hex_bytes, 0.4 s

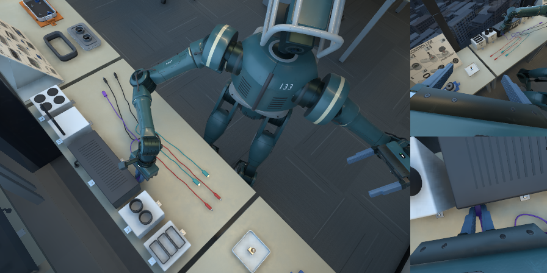R -135 988 324, -22 95 -21, -69 0 73, 14. L 530 634 240, -79 56 -24, -3 36 93, 110. Base. Camera 1038, 11 88 47, 99 -12 0

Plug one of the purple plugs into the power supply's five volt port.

7C47F67E980780E800FFF800800800800800800000806801802
